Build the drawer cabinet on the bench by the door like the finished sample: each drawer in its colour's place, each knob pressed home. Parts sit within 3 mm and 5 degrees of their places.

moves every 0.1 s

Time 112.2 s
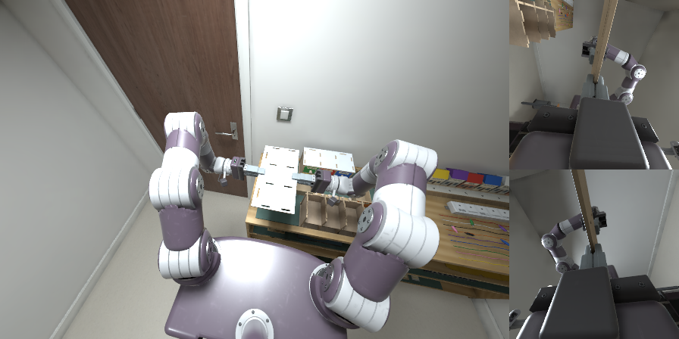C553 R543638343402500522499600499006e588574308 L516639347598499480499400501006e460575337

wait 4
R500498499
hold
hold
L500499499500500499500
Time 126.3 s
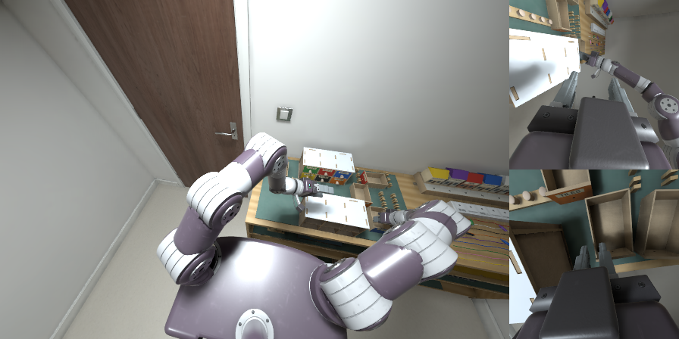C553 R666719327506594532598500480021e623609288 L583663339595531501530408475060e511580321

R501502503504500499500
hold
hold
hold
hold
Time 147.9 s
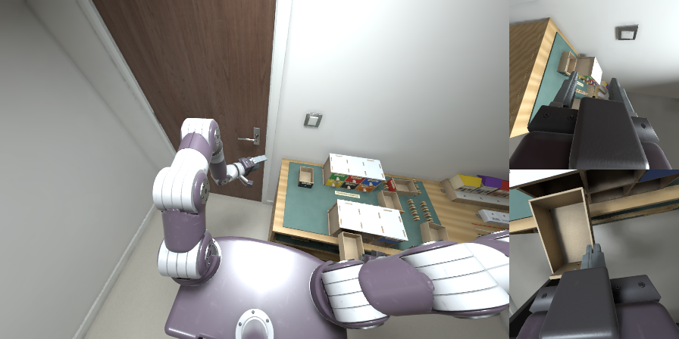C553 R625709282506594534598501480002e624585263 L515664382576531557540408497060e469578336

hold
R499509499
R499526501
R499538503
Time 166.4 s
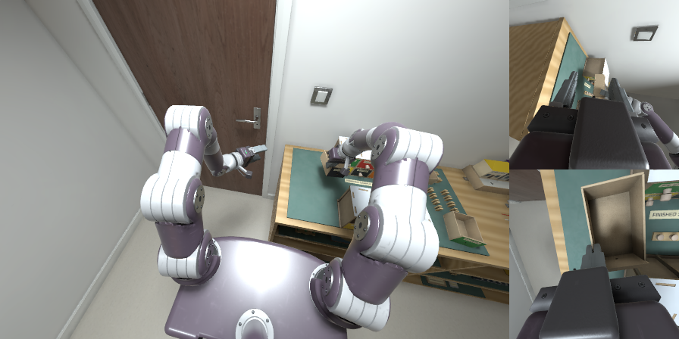C553 R594659370490596527599511497002e579561304 L514647382575531558540408498060e469563327

R514475453502498501500
R516479452503499501500
R517484450503500501500
R518488449502501500500
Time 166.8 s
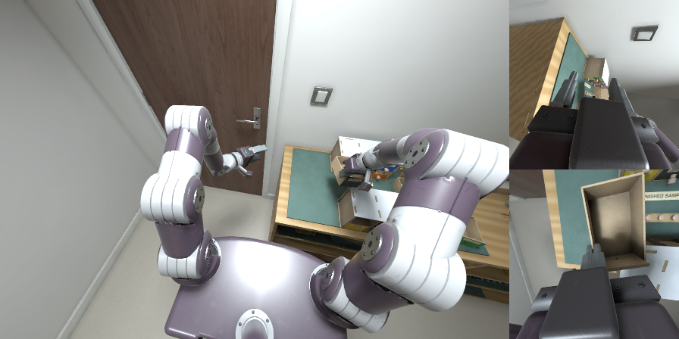C553 R601651351488594531599513499002e580550288 L514647382575531558540408498060e469563327

R519492448503502499500
R518495448503503498500
R518497448502504498500
R518498448502505497500
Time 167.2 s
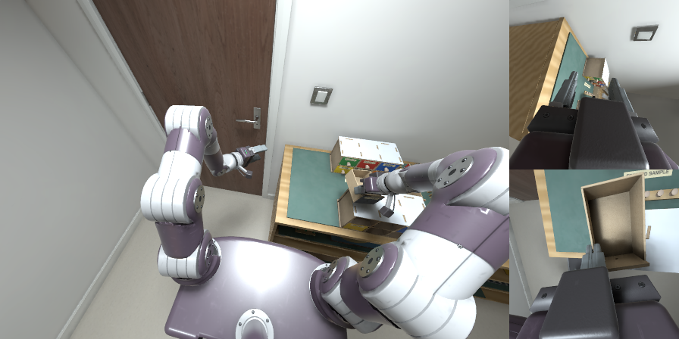C553 R608648329491593536599511495002e579545273 L514647382575531558540408498060e469563327

R517500447502505496500
R516501447502506495500
R516502447501506494500
R517504446500507493500
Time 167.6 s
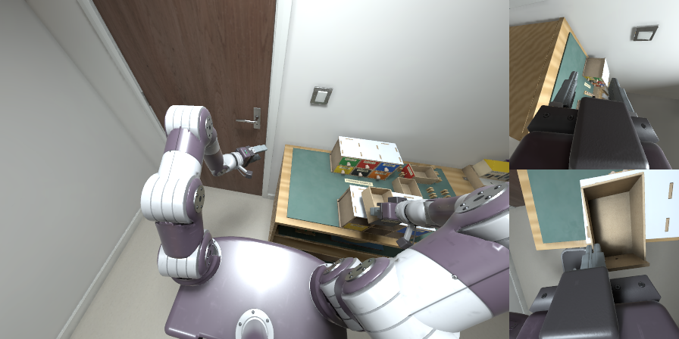C553 R615649308500592540599505487002e575544261 L514647383575531558540408498060e469563327

R517509447499507494500
R516515449498506495500
R516526455497505496500
R515536464496503499500
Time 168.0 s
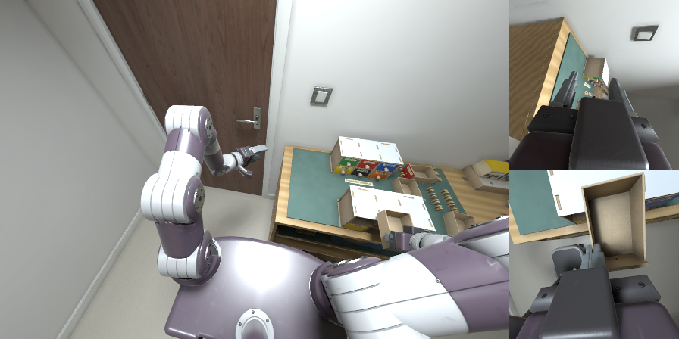C553 R622655287510592538598498479002e575547256 L514647383575531558540408498060e469563328

R515545479496501501500
R515547491497499502500
R509531497
hold
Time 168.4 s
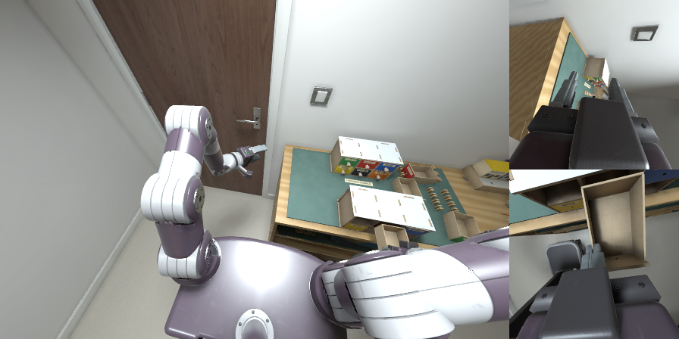C553 R627673282507594534598500479002e588558256 L514647383575531558540408498060e468563327

hold
R498498499 L497499499
hold
hold
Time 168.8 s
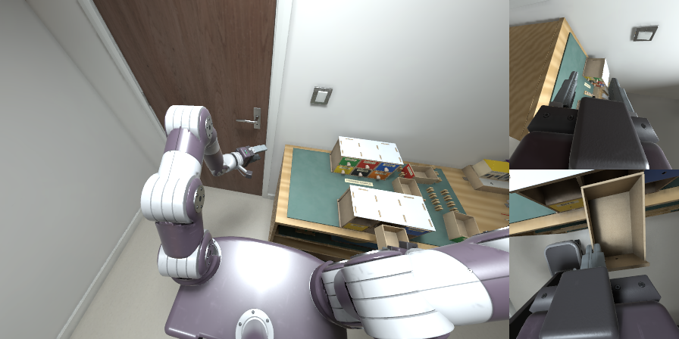C553 R627672281508594534598500479002e589558256 L514647383575531558540408498060e469563327

hold
R500500500
hold
hold
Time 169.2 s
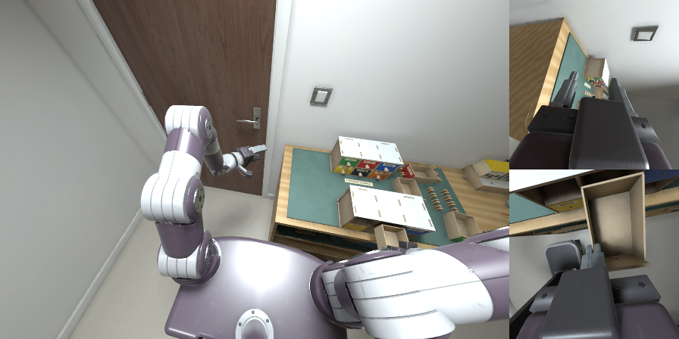C553 R627673282507594534598500479002e589558257 L514647383575531558540408498060e469563327

hold
R501517500500499500500e514511502
R502536500
R503545500
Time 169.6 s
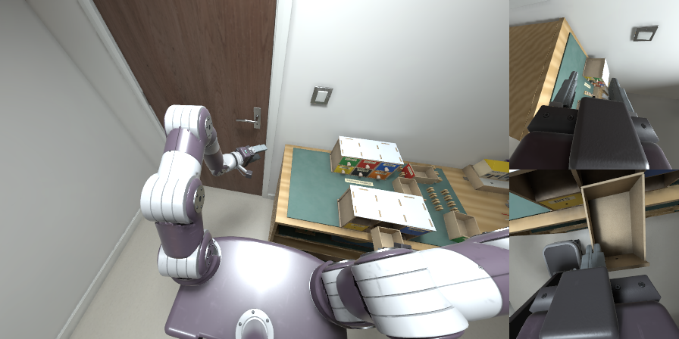C553 R628682282506594534598501480002e594563257 L514646383575531558540408498060e469563327

R502541500499500500500
R500525500
R498508499
hold
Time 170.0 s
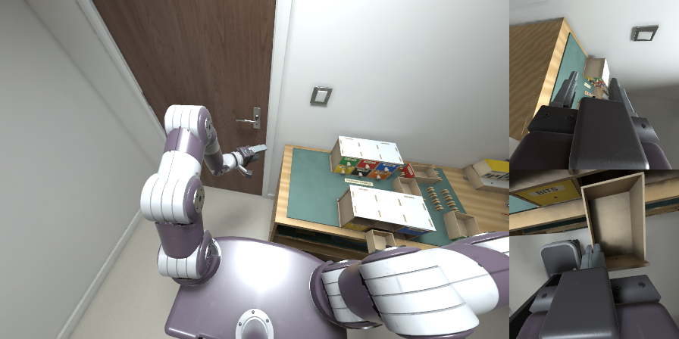C553 R628692282506594533598500480002e598573258 L514647383575531558540408498060e468563327

hold
hold
hold
R501500503
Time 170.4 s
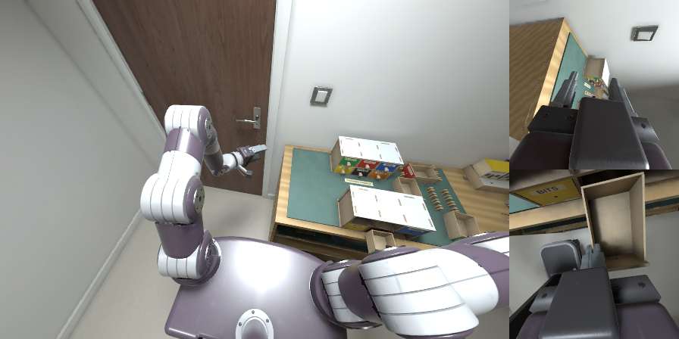C553 R628692282506594533598500480002e598573258 L514647383575531558540408498060e468563327

R501500506
R501499507
R501498507
hold
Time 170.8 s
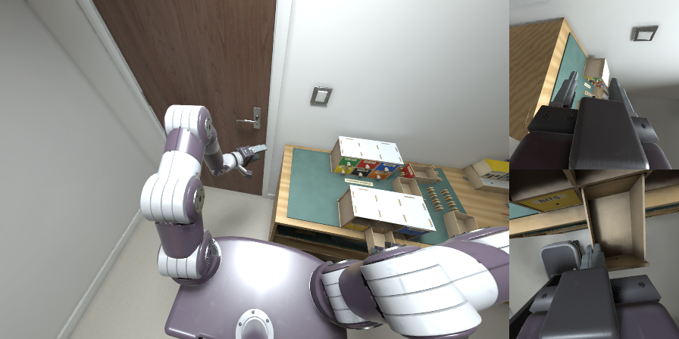C553 R629692285506594533598500480002e598573260 L514647383575531558540408498060e468563327

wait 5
R499498499
hold
hold
hold
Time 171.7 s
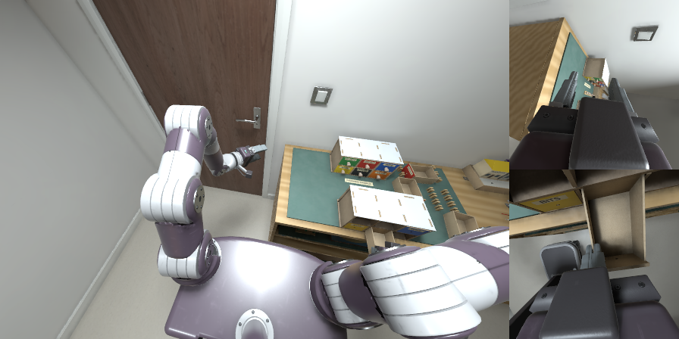C553 R629692285506594533598500480002e598573260 L514647383575531558540408498060e469563327

R501500512
R503500524
R505500529
R505500530
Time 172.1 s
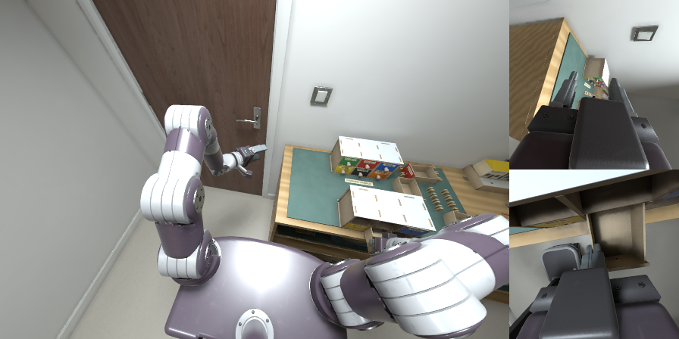C553 R631692295506594532598500480002e600574265 L514647383575531558540408498060e468563327

R505501529
R505501527
R502501516
R500500506501500500516
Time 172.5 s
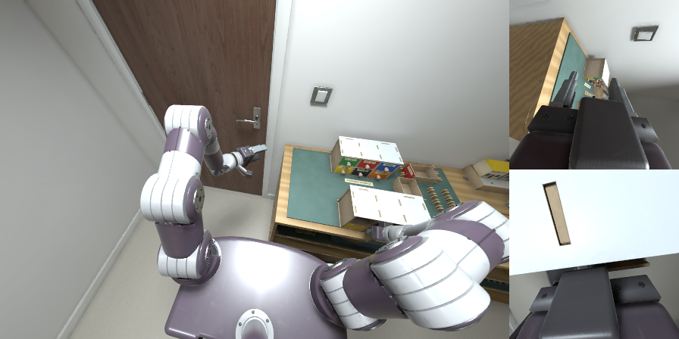C553 R632693304506594533598500480003e601576272 L514647383575531558540408498060e468563327

hold
hold
hold
R499496499
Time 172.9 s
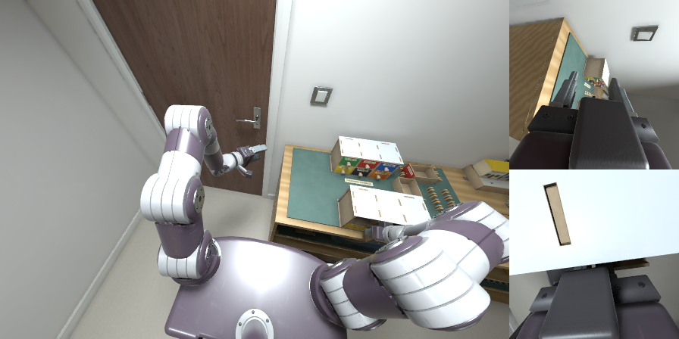C553 R632693304506594533598500480018e601576272 L514647383575531558540408498060e468563327

R499478498
R500462494
R505469480503500499500e497476483
R512487466506500499500
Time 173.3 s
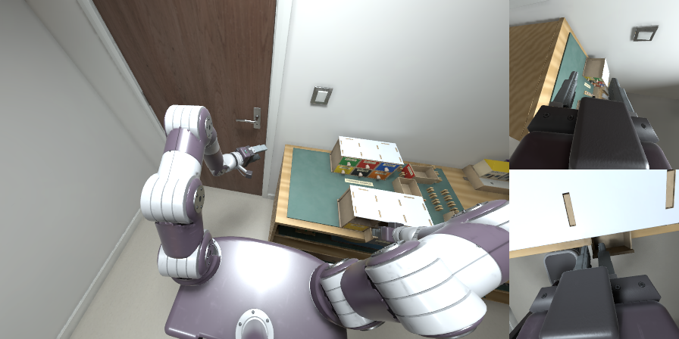C553 R634682298507593536598500480018e599567268 L514647382575531558540408498060e469563327

R516498459507500499500
R516501460506500498500
R510510474504500498500
R503520490
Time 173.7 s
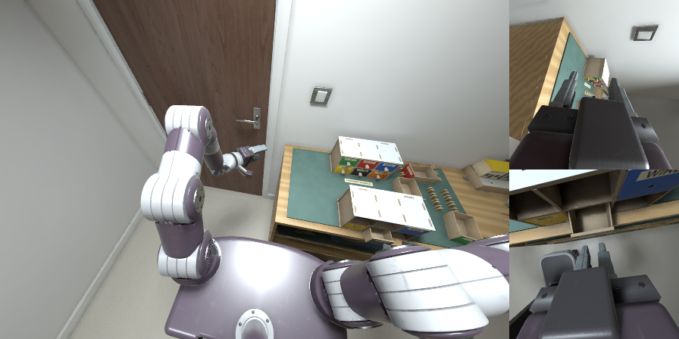C553 R639685286509590543598500480018e601571258 L514647383575531558540408498060e468563328

R500525499
R499524500
R499514499
R499504499
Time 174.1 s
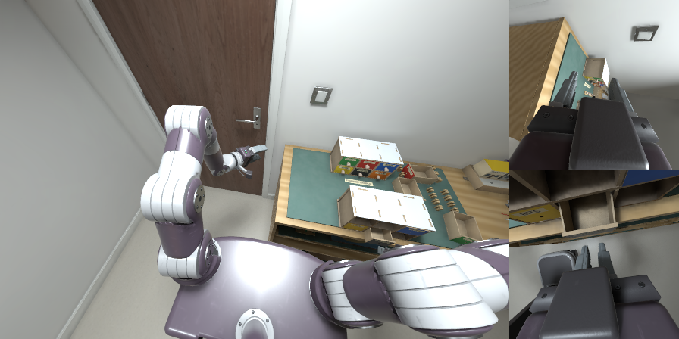C553 R639694286509590543598500480018e604579257 L514647383575531558540408498060e468563327

hold
hold
R501499509
R503499518
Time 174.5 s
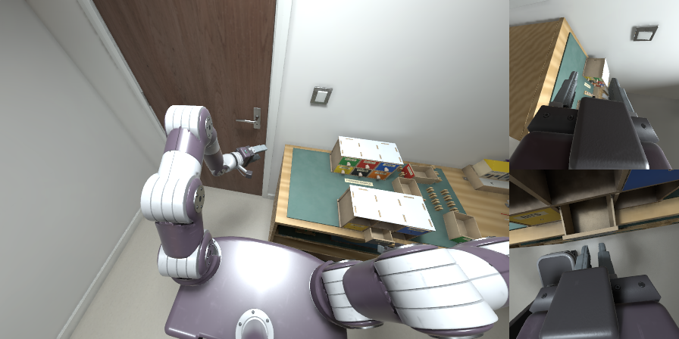C553 R640694289509590543598500480018e604579258 L514647383575531558540408498060e469563328

R504499523
R504498522
R503498521
R504498520
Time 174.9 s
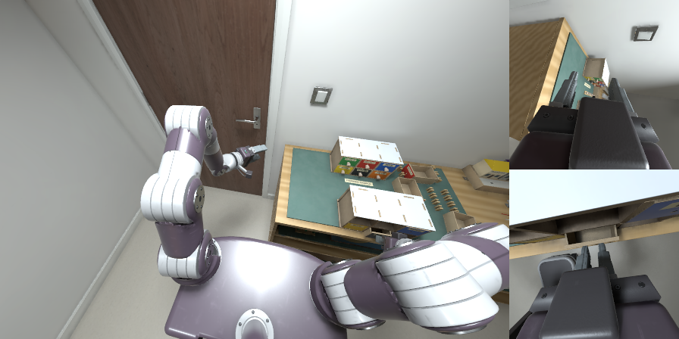C553 R642694298509590542598500480018e605580264 L514647383575531558540408498060e468563327

R503499517
R501499512
R500498506
R500498501
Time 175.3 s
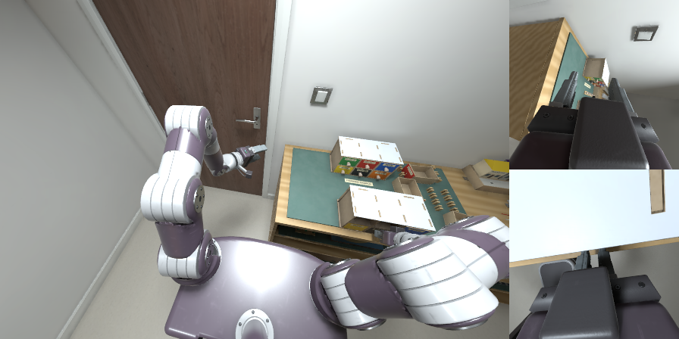C553 R643694302509590543598500480018e606580267 L514647383575531558540408498060e468563327

hold
hold
R498499495 L476499507500494500500
R498498491 L452500514500488500500
R497490490500501501500 L441500516500486500500
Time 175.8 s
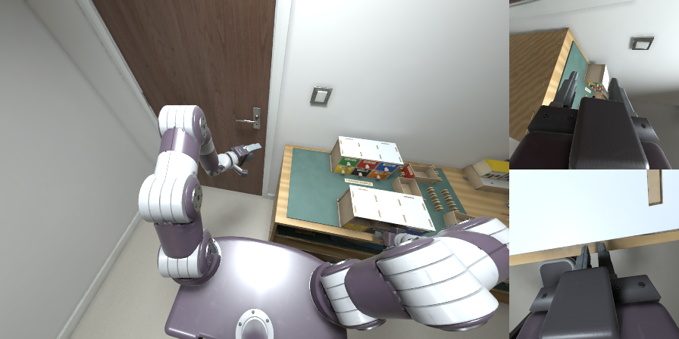C553 R642693301509590543598500480018e605580266 L504647385570531564540408501060e463563327

R496480490500501501503 L444499515500487500500
R497464492500501501500 L464499510500491500500
R498452494500502501500 L486499503
R500447500499502502500
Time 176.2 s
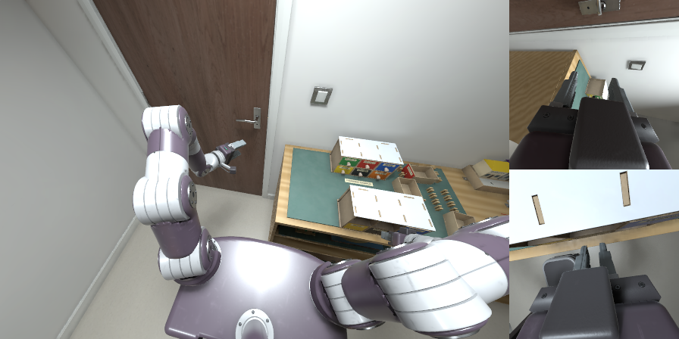C553 R642680298509590543598501478021e601569263 L490647390562531572539408506060e457563327

R501449509499502502500e488460502 Le501499498
R504459524499502503500
R508470537499502504500
R511482547498502505500
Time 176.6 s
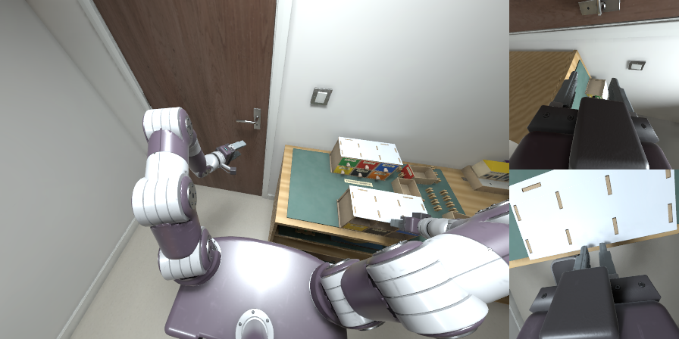C553 R644664307507591541597504475021e599557268 L490648390562531572539408506060e457564327

R513489551498502504500
R514495551498502503500
R515497550498502502500 L499499499
R515499550497503501500
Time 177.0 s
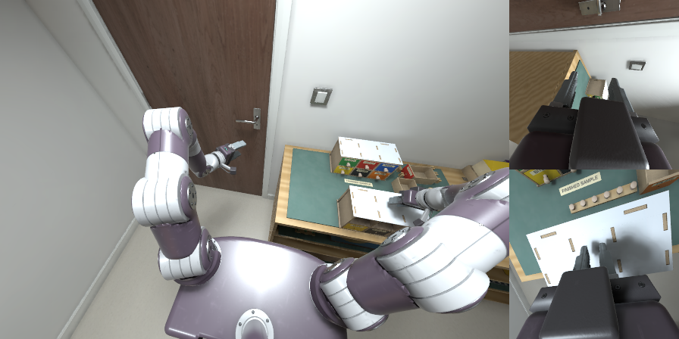C553 R650661328504593537596508471021e604560280 L489648390562531572539408506060e457564326

R515501551497503499500
R516502552498504498500
R516502552498504497500
R516503551499505495500
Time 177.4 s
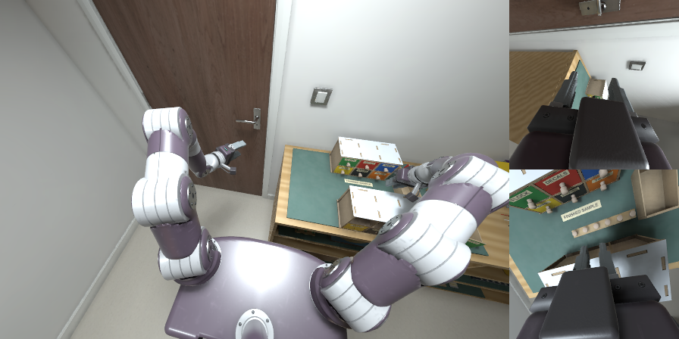C553 R657662350507594532594505466021e608571293 L489648390562531572539408506060e457564326

R515503547500505494500
R509501529500504496500
R503499510
hold
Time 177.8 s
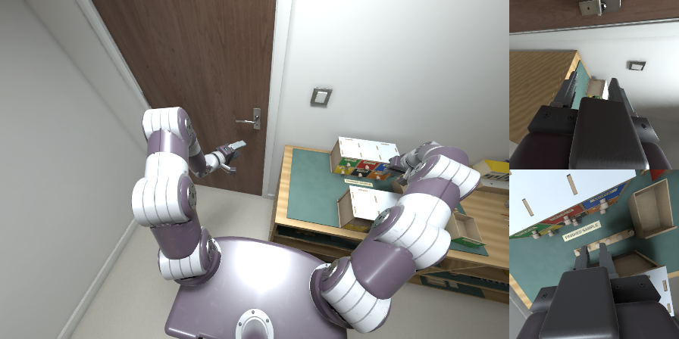C554 R661663363513594530592500461021e608579301 L489648389562532572539408506060e457564325

hold
hold
hold
R499500500
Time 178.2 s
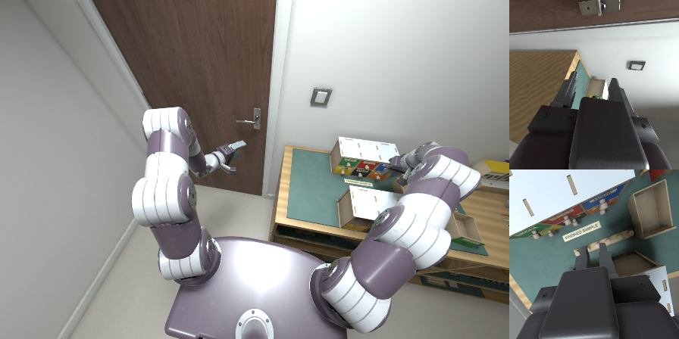C553 R661663363513594531592500461021e608579301 L489648390562531572539408506060e457564326

R499499500
hold
hold
hold
B499498500
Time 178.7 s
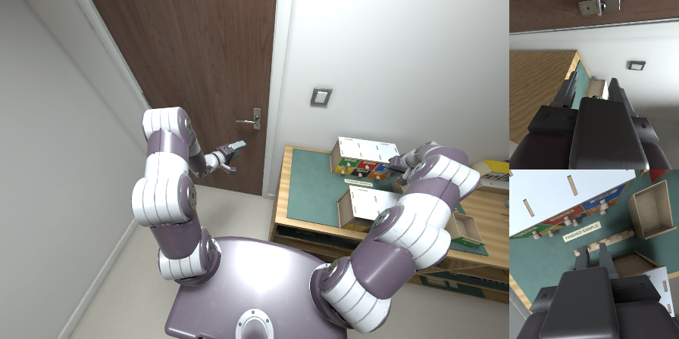C553 R661663363513594531592500461021e608579301 L489648389562531572539408506060e457564326

B496492500
R500499499 B491482500
B485472500
B481464500
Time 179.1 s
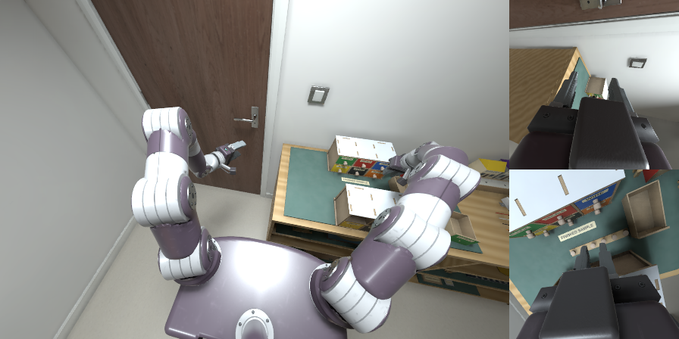C554 R662663362514594531592499461021e610579299 L490648389562531572539408507060e458564324

B477456500
B474450500
B471445500
B469441500
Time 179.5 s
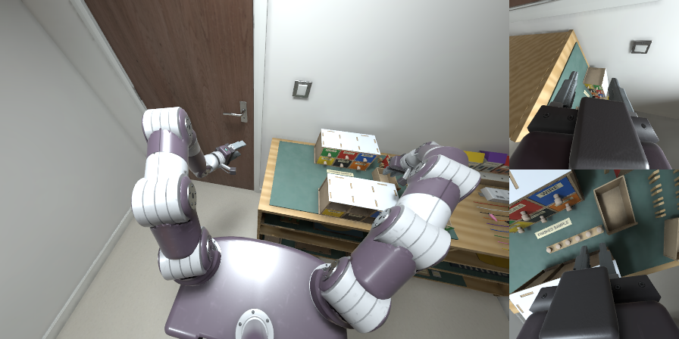C554 R662663363513594531592500461021e609579301 L490648389562531572539408506060e457564325

B468439500
B468439500
B468440500
B470443500
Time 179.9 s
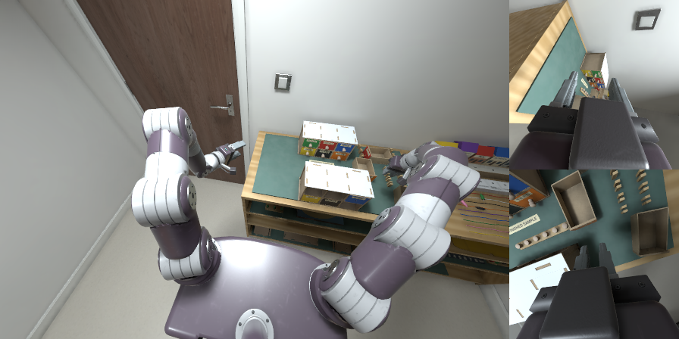C553 R661663363513594531592500461021e608579302 L489648390562531572540408506060e456564326

B472447500
B475452499
B479459499
B483467500
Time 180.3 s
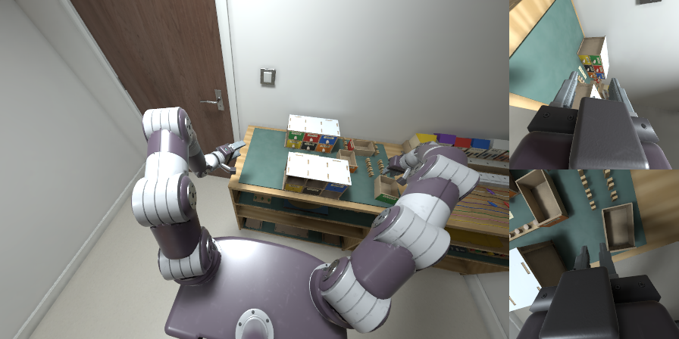C553 R661663364513594531592500462021e607579302 L489648390561531572540408506060e456564327

B487476500
B492485500
hold
hold
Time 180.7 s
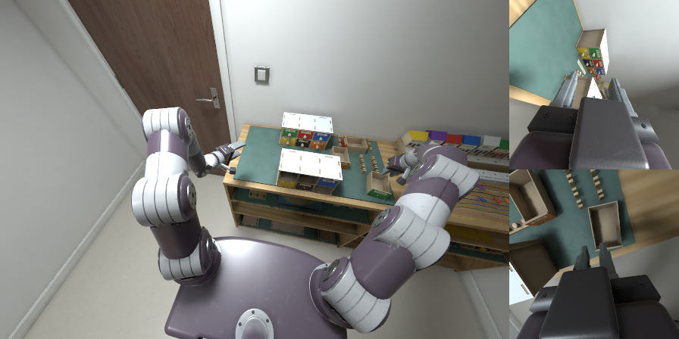C553 R661663364513594531592500462021e607579302 L489648390561531572540408506060e455564327

R498502500 B500500500
R499520500
R500541499
R500552500
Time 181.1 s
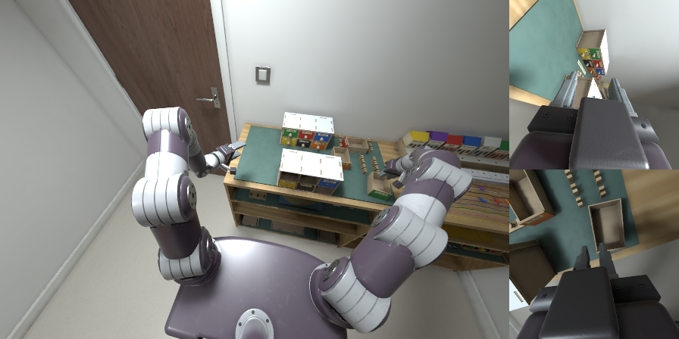C553 R661672364513594531592500461021e610585303 L490648389562531572539408506060e457564326

R498549502
R497531501
R497511500
hold
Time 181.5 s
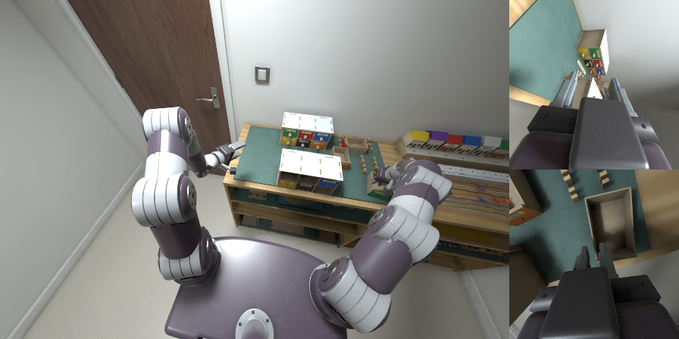C554 R661686364513594531592500461021e611594305 L489648389562532572539408506060e456564325

hold
hold
hold
R499510497500499500500
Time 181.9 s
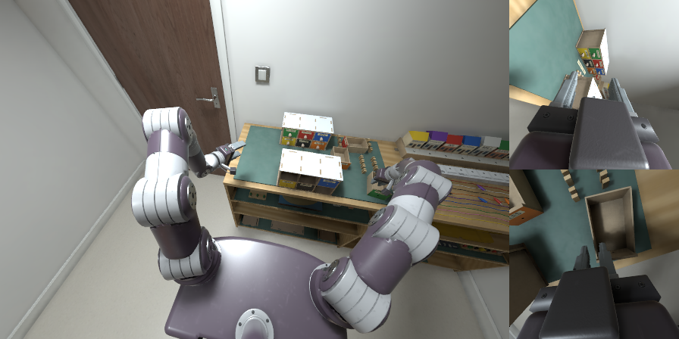C553 R661686364513594531592500461021e611594305 L489648389562531572539408506060e457564326

R498520495501498500500
R500525498
R502522503
R501513503
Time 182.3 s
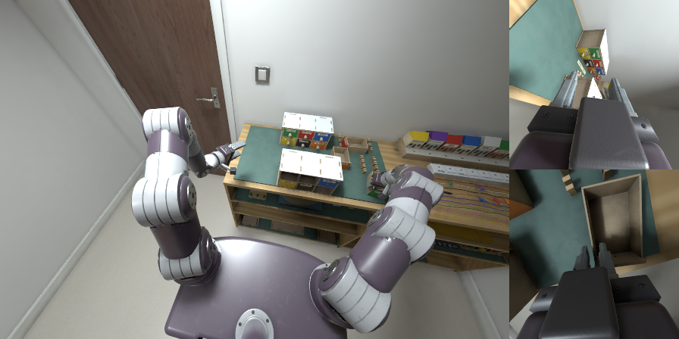C553 R661696364512594532593500463021e612602306 L489648389562531572539408506060e457564326

hold
hold
R498498499500500500479
R499499499
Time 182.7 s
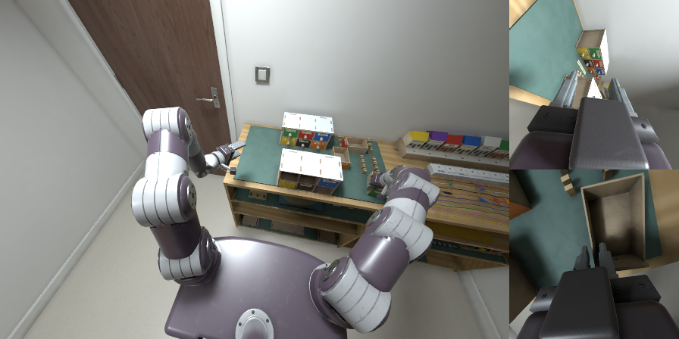C553 R661697364512594532593500463010e612603306 L489648389562531572539408506060e457564326

hold
hold
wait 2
R499494499
R498489498
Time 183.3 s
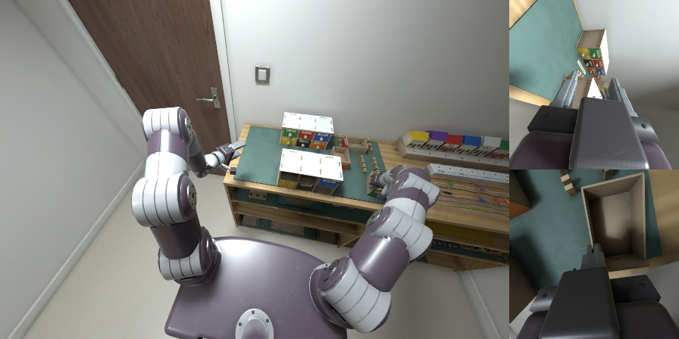C553 R661696364512594532593500463002e612602306 L489648389562531572539408506060e457564326

R491486495498501500500
R480486489495502501500
R466487482492502502500
R455489475490503502500
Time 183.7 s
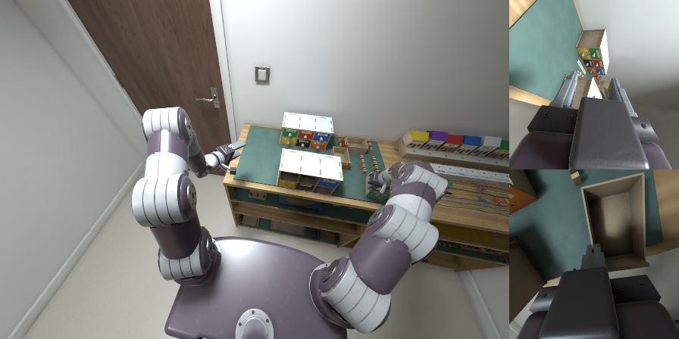C553 R653691360512596526592499461002e608592306 L489648389562531572539408506060e456564326

R449490472489504502500
R449492471489503502500
R449493471490503501500
R449494471491503501500
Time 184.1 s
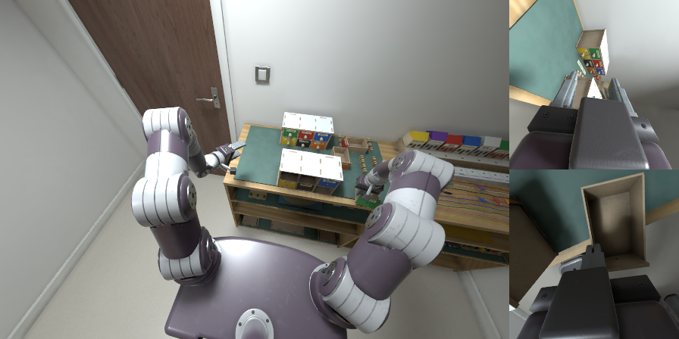C553 R633688349511599511590495457002e598578306 L489648389562531572539408506060e457564326

R449494471491503500500
R449495472492502500500
R449496473494502499500
R448497474495501499500
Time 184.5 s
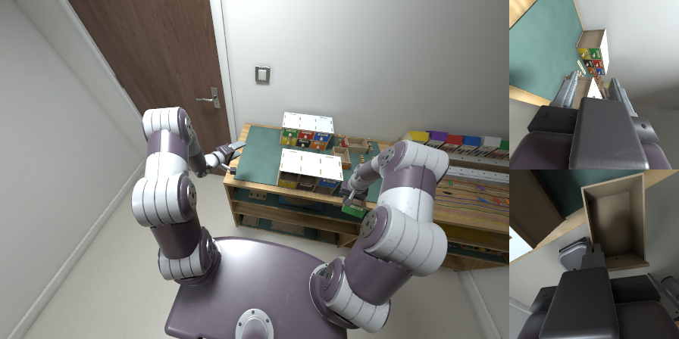C553 R611686338512599500588490454002e586570304 L489648390562531572539408506060e457564326

R448498479496500499500
R446498484498498498500
R445497492501496498500
R444495499504495498500
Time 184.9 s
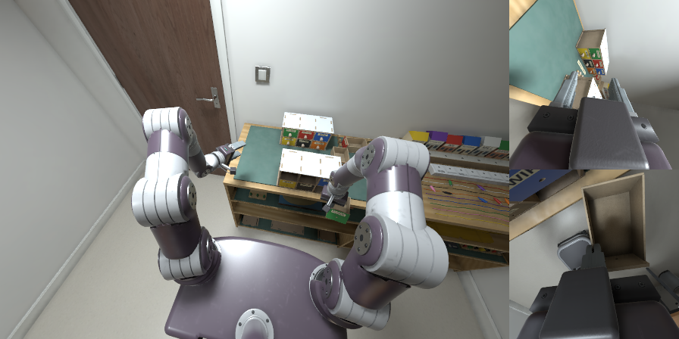C553 R589685332515599498589486457002e572565303 L490648390562531572539408506060e457564326

R443494504506494498500
R444493508507493499500
R444493511509492501500
R444492512510491502500
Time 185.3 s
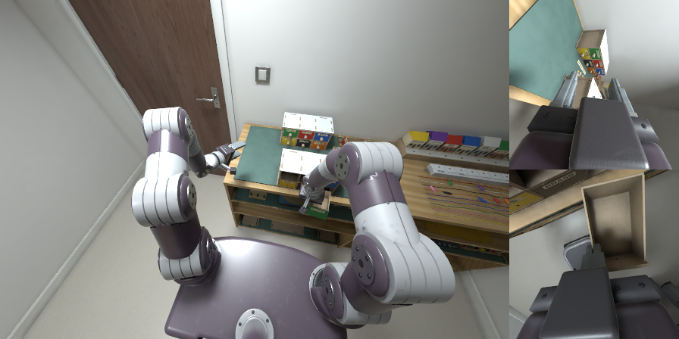C553 R566683335517598510593487464002e557564298 L490648390562531572539408506060e457564326

R444490513510491502500
R444488515511491503500
R446486517512491505500
R450485518512491505500
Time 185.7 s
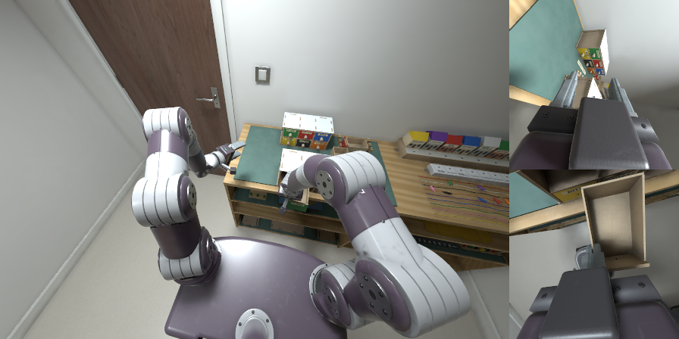C553 R543678342512596526597495475002e547564291 L490648390562531572539408506060e457564326

R468490512508494504500
R487496504
hold
hold
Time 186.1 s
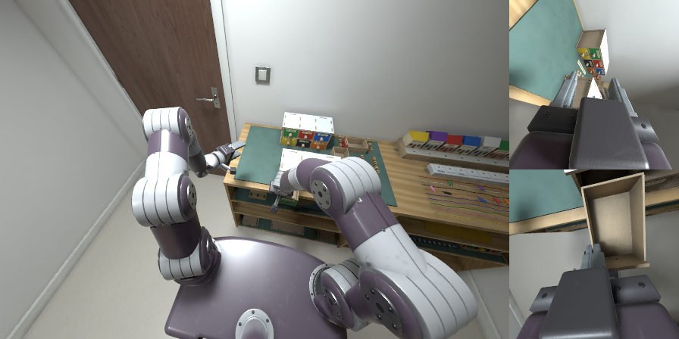C553 R535676345507594533598500480002e544564288 L490648390562531572539408506060e457564326

hold
hold
R501498499
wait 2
R501499498
hold
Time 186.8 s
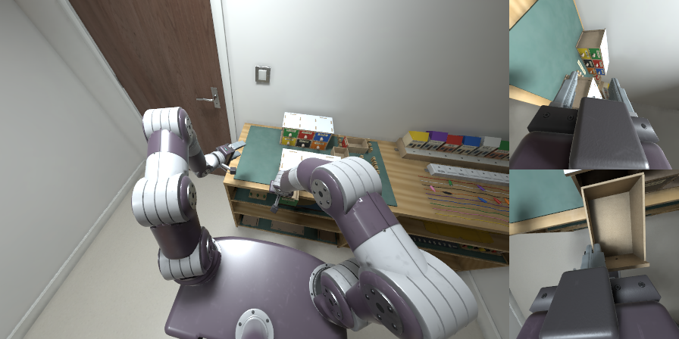C553 R535676345507594533598500480002e544564288 L490648390562531572539408506060e457564326

hold
R500499503
R500499507
R501499509
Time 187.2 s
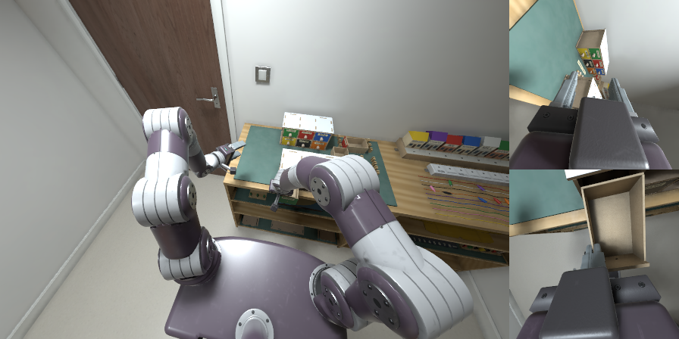C553 R535676347507594533598500480002e544564289 L490648390562531572539408506060e457564326

R502498508
R502498504
hold
hold
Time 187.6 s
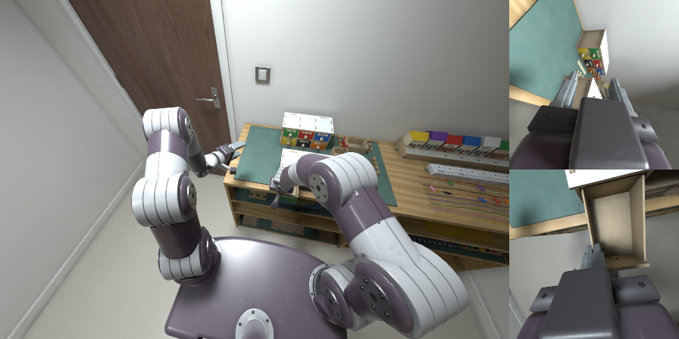C553 R535676349507594533598500480002e544564291 L490648390562531572539408506060e457564326

hold
R503499511
R505500523
R506500529
